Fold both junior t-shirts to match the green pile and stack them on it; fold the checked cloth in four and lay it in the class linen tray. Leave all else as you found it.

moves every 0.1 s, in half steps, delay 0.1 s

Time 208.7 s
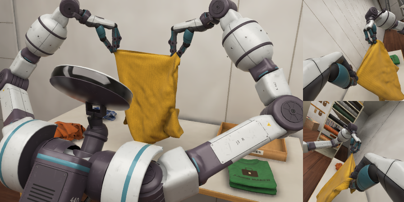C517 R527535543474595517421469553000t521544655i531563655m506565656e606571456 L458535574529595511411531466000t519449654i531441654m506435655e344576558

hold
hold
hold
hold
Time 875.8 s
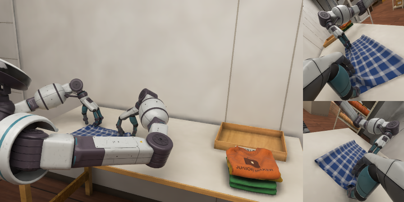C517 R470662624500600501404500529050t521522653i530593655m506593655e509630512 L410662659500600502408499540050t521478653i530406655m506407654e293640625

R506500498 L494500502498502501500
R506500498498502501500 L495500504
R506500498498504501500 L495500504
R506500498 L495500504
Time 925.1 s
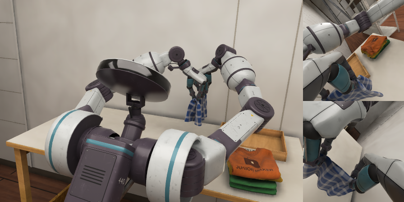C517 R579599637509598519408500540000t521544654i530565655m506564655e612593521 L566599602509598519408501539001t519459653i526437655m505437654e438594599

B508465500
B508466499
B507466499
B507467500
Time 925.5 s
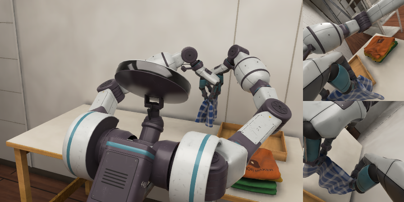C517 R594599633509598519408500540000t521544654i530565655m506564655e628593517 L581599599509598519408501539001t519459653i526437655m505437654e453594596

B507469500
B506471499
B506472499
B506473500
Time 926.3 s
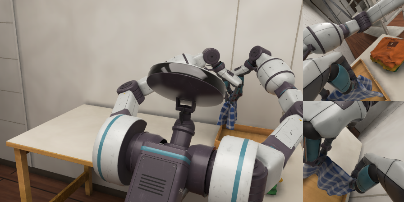C517 R619599627509598519408500540000t521544654i530565655m506564655e653593511 L607599592509598519408501540001t519459653i526437655m505437654e478594590

B504482500
B503483499
B503485499
B503487500
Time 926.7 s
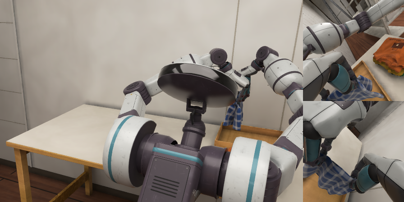C517 R628599625509598519408500540000t521544654i530565655m506564655e661593508 L615599590510598519408501540001t519459653i526437655m505437654e487594588

B503489500
B502491500
B501493500
B501494500
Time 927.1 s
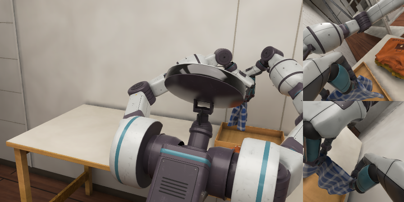C517 R633599624509598519408500540000t521544654i530565655m506564655e666593507 L620599589509598519408501540001t519459653i526437655m505437654e492594587

hold
hold
hold
hold
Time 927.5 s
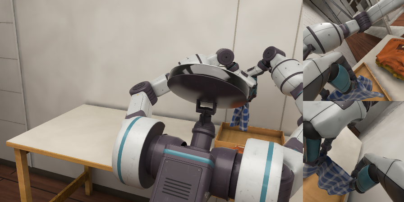C517 R635599623509598519408500540000t521544654i530565655m506564655e667593507 L622599588509598519408501540001t519459653i526437655m505437654e493594587

hold
hold
hold
hold
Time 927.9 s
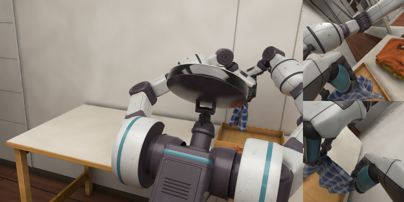C517 R634599623509598519408500540000t521544654i530565655m506564655e667593507 L621599589510598519408501540001t519459653i526437655m505437654e493594587

hold
hold
hold
hold
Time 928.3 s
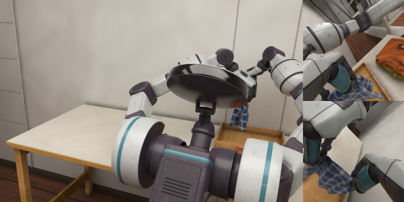C517 R634599623509598519408500540000t521544654i530565655m506564655e667593507 L621599589510598519408501540001t519459653i526437655m505437654e493594587

hold
hold
hold
hold
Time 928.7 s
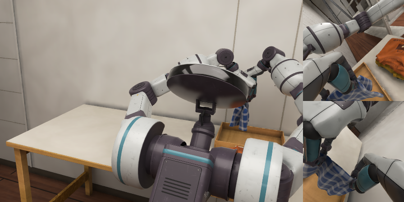C517 R634599623509598519408500540000t521544654i530565655m506564655e667593507 L621599589510598519408501540001t519459653i526437655m505437654e493594587

hold
hold
hold
hold
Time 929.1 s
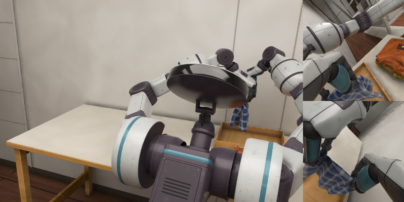C517 R634599623509598519408500540000t521544654i530565655m506564655e667593507 L621599589510598519408501540001t519459653i526437655m505437654e493594587

hold
R507500501 L510500503
R517500504500498500500 L519500505500498500500
R527502508500496500500 L533502506
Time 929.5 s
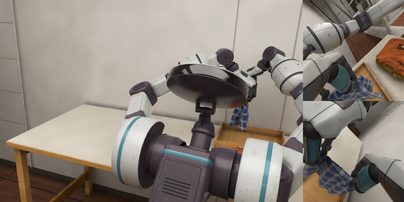C517 R635599623509598519408500540000t521544654i530565655m506564655e667593507 L622599589510598519408501540001t519459653i526437655m505437654e494594587

R537504511499496498500 L542502507500496500500
R541504511499496498500 L546504507500496500500
R541504511 L546506507500496500500
R542506509499496498500 L546508507502496499500
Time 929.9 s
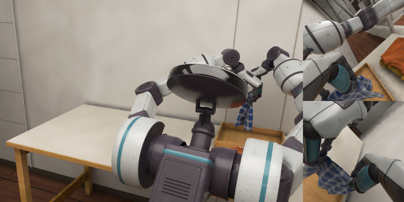C517 R642600626509598519407501537000t521544654i530565655m506564655e665591509 L630600590509598519407501538001t519459653i526438655m505437654e502593586

R542508507 L545508505501496497500e535496495
R539510506499496498500 L544508502e532492494
R538512504 L542510503500496500500
R537510500 L542510498
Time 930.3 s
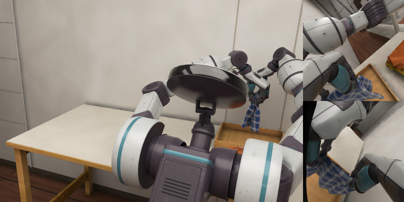C517 R651602627508598519406501535000t521544654i530565655m506564655e662590511 L640602592509598519406502535001t519459653i526438655m505437654e510592585

R536514498 L539514495
R535514497500498500500 L536514494
R532516494 L534514493
R531518492499500498500 L533516491
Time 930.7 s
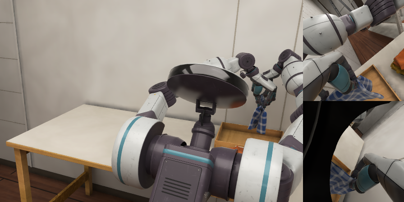C517 R659604627508598519406501534000t521544654i530565655m506564655e662590511 L649604591508598519406501534001t519459653i526438654m505437654e518592583

R532520489 L532520489499498498500
R532524489 L532526489
R530528490498500501500e511508491 L530530490498500501500
R529534493e509510496 L530534490
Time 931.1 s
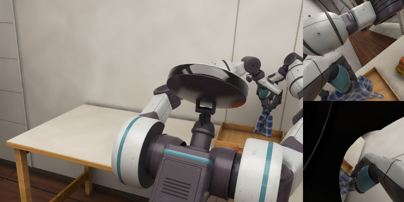C517 R666609625509598519406502534000t521544654i530565655m506564655e664592509 L656609589508598518406502533001t519459653i526438654m505437654e524594582

R529536491498500501500e511512496 L530534488498500501500
R528536489496500501500 L526534490
R526532490 L524532490498500501500
R519526493 L519528493
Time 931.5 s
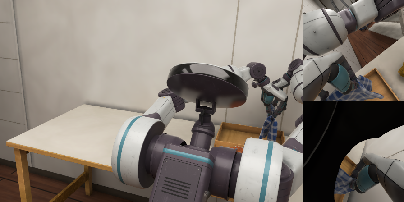C517 R672616623508598517406502534000t521544654i530565655m506564655e666595508 L662616587507598517406501533001t519459653i526438654m505437654e529597580

R513518495 L513518495
R506508498 L505508496
hold
hold
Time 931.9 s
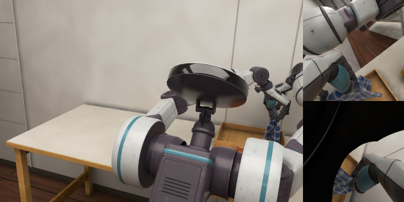C517 R675621622508598516406502534000t521544654i530565655m506564655e668597507 L665621586507598516406501534001t519459653i526438654m505437654e532600579

hold
hold
hold
hold
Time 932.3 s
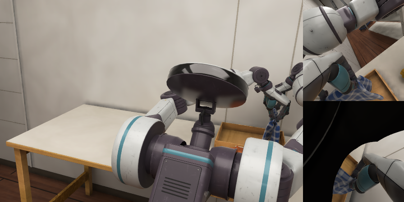C517 R675620622508598516406502534000t521544654i530565655m506564655e668597507 L665621586507598516406501534001t519459653i526438654m505437654e531600579

hold
hold
hold
R498500501
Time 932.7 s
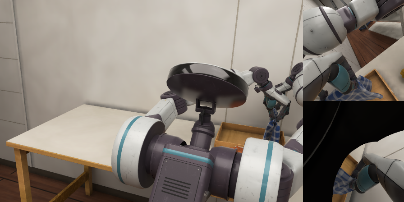C517 R675620622508598516406502534000t521544654i530565655m506564655e668597507 L665621586507598516406501534001t519459653i526438654m505437654e531600579

hold
hold
hold
hold
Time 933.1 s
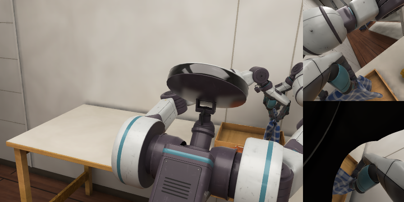C517 R675620622508598516406502534000t521544654i530565655m506564655e668597507 L665621586507598516406501534001t519459653i526438654m505437654e531600579

hold
hold
hold
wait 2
R504502499 L504504499
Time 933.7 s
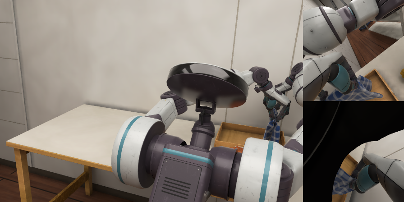C517 R675620622508598516406502534000t521544654i530565655m506564655e668597507 L665621586507598516406501534001t519459653i526438654m505437654e531600579

R507508495499500503500 L507508497e502498499
R509512494 L509512496e502500499
R511516496 L509514494e504504499
R509516496 L507516495e504508499
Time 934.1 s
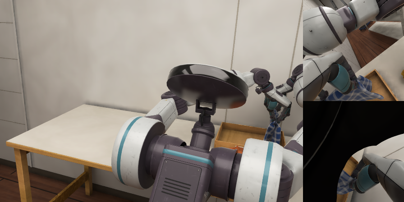C517 R676622621507599516406501534000t521544654i530565655m506564655e668599507 L667623585507598516406501534001t519459653i526438654m505437653e532600579

R503520497 L503518497e500512500
R494524500497500499500 L494522502497500499500e493514505
R487524505 L485524506
R478520511497500499500 L478520509497502497500
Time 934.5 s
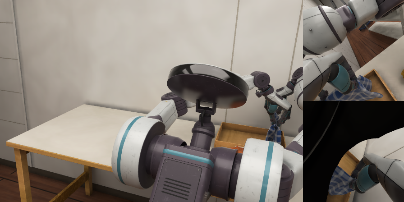C517 R676627620507599515406502534000t521544654i530565655m506564655e669601506 L667627585507599515406502534001t519459653i526438654m505437653e532602579

R474514510497500499500 L474514510497502497500
R471508509497500497500 L472510511497500497500
R473506509499502496500 L471508509497500497500
R472506511499502496500 L472506511497500497500
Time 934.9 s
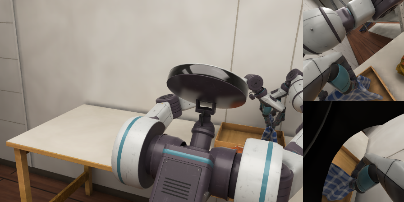C517 R671630622509599513406504534000t521544654i530565655m506564655e668603507 L661630587510599513406505534001t519459653i526438655m505437653e526606582

R472508511499500496500e495498504 L472506511499502496500
R470506512499500496500 L470508512499502496500
R471506509499500496500 L471508509499500496500
R471510509499500496500 L474510510499500496500
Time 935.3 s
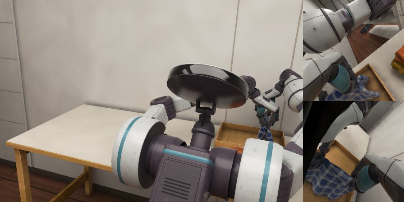C517 R665631625512599511406507535000t521544654i530565655m506564655e667603508 L655632589513598512407508535001t519459653i526437655m505437653e519610584

R474514510499500496500 L473512509497500497500e468512506
R476516510499500496500 L474516510497500497500e468512506
R476516510499502496500 L476516510497502497500
R476518510497502497500 L476518510497502497500
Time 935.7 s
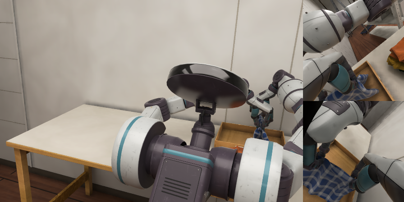C517 R659634627515598510407511535000t521544654i530565655m506564655e665604510 L649634591516598510407511535001t519459653i526437655m505437653e511613585

R478518509 L476518510497500497500
R477518507497500497500 L476520510497500497500
R477518507497500497500 L478518509497500497500
R476518510497500497500 L480518508497500497500
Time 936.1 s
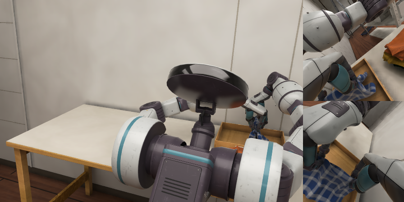C517 R654638628517598508407513535000t521544654i530565655m506564655e664606512 L644638593518598508407514535001t519459653i526437655m505437653e505618586

R478520509497500497500 L478520509497500497500
R480520508497500497500 L478522509497502497500
R480520508497500497500 L480520508495502498500
R480520508497502497500 L480522508495500498500e474514500
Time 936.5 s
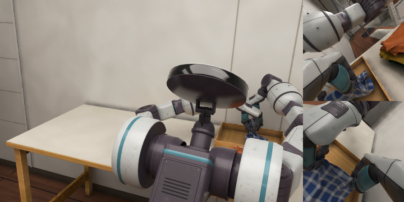C517 R649643630519598505408516535000t521544654i530565655m506564655e661607514 L640643594520598505408517535001t519459653i525437655m505437653e500623586

R480522508497502497500 L480520508497500497500
R480522508499500496500 L480520508497500497500
R480522508497500497500 L480522508
R480522508497500497500 L480522508497500497500
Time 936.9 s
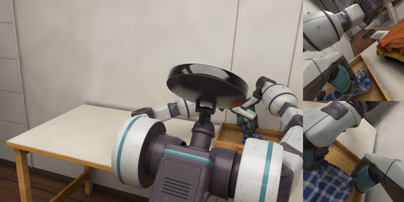C517 R645647632522598503408519535000t521544654i530565655m506564655e658609516 L635647596522597503408520535001t519459653i525437655m505437653e495626586

R480522508e491500510 L480522508
R480522508497500499500 L480524508497500499500
R481520507497500499500 L481522507497502499500
R481522507499500496500 L483522507497502497500
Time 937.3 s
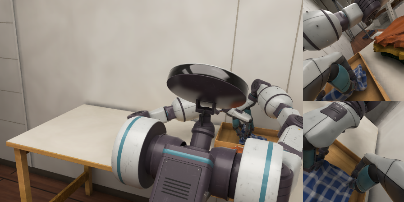C517 R641652633523597500409521535000t521544654i530565655m506564655e655609518 L631652598524597501409522535001t519459653i525437655m505437654e490631585

R483520507 L483522507
R487516505499500498500 L487516505499500498500
R490512502499500498500 L488512503
R492510501 L492510501499500498500
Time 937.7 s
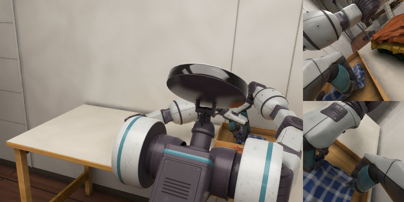C517 R638656635525597499409524535000t521544654i530565655m506564655e653611520 L628656599526597499409524535001t519459653i525437655m505437654e486634585

R494508502 L496508501
L498504501
hold
hold
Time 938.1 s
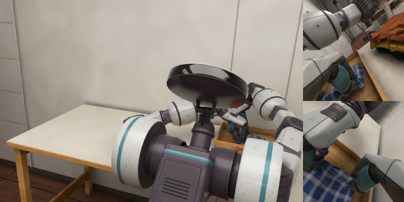C517 R637657635525597500409524534000t521544654i530565655m506564655e652612520 L627658599526596499410525535001t519459653i525437655m505437654e485636584

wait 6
R498500501
hold
hold
hold
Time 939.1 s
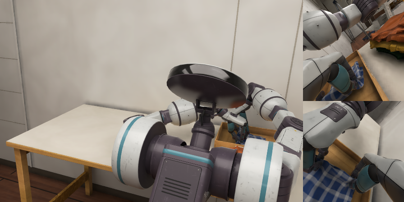C517 R636657635525597500409524534000t521544654i530565655m506564655e652612520 L627657599526597499410525535001t519459653i525437655m505437654e485636584

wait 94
R470500512 L471500514501500502500e472492500
R445500524 L445498524501498504500e452490500
R452498519 L454496521e465494499
L481500507500500500500
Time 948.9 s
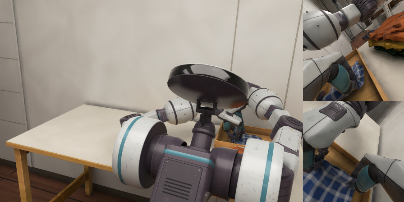C517 R629658638525597499409524534000t521544654i530565655m506564655e648612523 L619657602525597500409523534001t519459653i525437655m505437654e480634584

hold
hold
hold
hold
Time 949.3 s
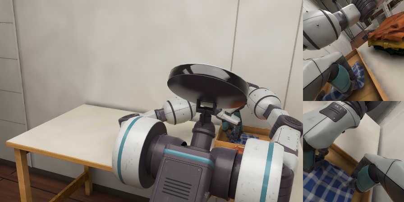C517 R629657638525597499409524535000t521544654i530565655m506564655e647612524 L619657602525597500409523535001t519459653i525437655m505437654e478635584

hold
hold
L502500499
hold
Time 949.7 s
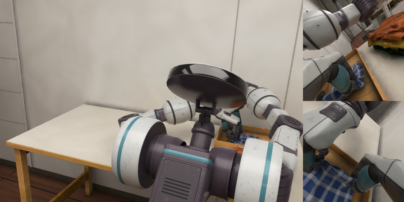C517 R629657638525597500409524534000t521544654i530565655m506564655e647612524 L619657602525597500409523534001t519459653i525437655m505437654e478634584

hold
hold
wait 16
R501492502503500501500 L500490500501500502500
R503482503503500503500 L503480501503500503500
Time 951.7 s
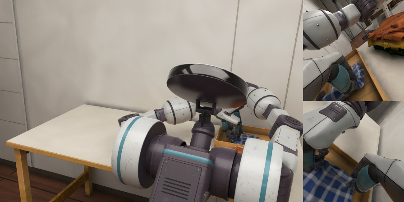C517 R629657638525597500409524534000t521544654i530565655m506564655e647612524 L619657602525597500409523534001t519459653i525437655m505437654e478634584

R505468502504500505500 L504470500504500505500
R504460500507500506500 L504464500504500505500
R504458500507498506500 L504458500506498504500
R504460500505498507500 L503456501507498506500
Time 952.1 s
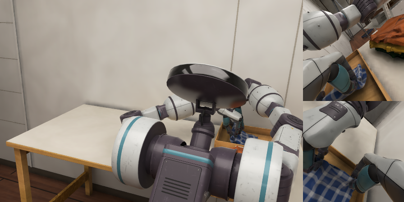C517 R629650639522598504408519535000t521544654i530565655m506564655e649610523 L619650603522598503408519535001t519459653i525437655m505437654e480630585

R503458501505498507500 L503456501505500507500e514458507
R502458499506500504500 L502456499505500507500
R502458499506500504500e510480494 L501456497505498507500
R502456499505498507500e507476495 L501458497504498505500
